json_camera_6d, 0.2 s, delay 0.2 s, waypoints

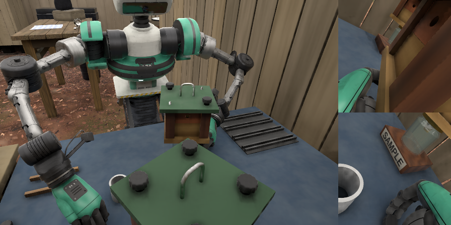R -184 268 506, 0 86 51, 84 28 -47, 23, tips 15 25 124, 24 61 126, 6 64 125, -10 40 66, -22 39 60. L 63 101 718, -91 40 -9, -30 -49 82, 78, tips 15 2 124, 23 -91 125, 5 -91 126, -10 -43 56, -22 -42 51. Base. Camera 513, 0 -86 -51
{"right": {"position": [-0.184, 0.268, 0.506], "rotation": [0.549, -0.424, 0.720, 0.836, 0.279, -0.473], "gripper": 0.023, "thumb": [0.015, 0.025, 0.124], "index": [0.024, 0.061, 0.126], "middle": [0.006, 0.064, 0.125], "ring": [-0.010, 0.040, 0.066], "little": [-0.022, 0.039, 0.060]}, "left": {"position": [0.063, 0.101, 0.718], "rotation": [-0.284, -0.776, -0.563, -0.298, -0.486, 0.822], "gripper": 0.078, "thumb": [0.015, 0.002, 0.124], "index": [0.023, -0.091, 0.125], "middle": [0.005, -0.091, 0.126], "ring": [-0.010, -0.043, 0.056], "little": [-0.022, -0.042, 0.051]}, "base": [0.000, 0.000, 0.000]}

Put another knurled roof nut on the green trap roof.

{"right": {"position": [-0.182, 0.250, 0.498], "rotation": [0.549, -0.424, 0.720, 0.836, 0.280, -0.473], "gripper": 0.005, "thumb": [0.015, 0.032, 0.123], "index": [0.023, 0.061, 0.126], "middle": [0.006, 0.061, 0.124], "ring": [-0.010, 0.040, 0.062], "little": [-0.021, 0.039, 0.056]}, "left": {"position": [0.064, 0.102, 0.719], "rotation": [-0.282, -0.774, -0.567, -0.308, -0.486, 0.818], "gripper": 0.064, "thumb": [0.017, -0.035, 0.122], "index": [0.023, -0.072, 0.125], "middle": [0.006, -0.073, 0.123], "ring": [-0.010, -0.043, 0.056], "little": [-0.021, -0.042, 0.051]}, "base": [0.000, 0.000, 0.000]}
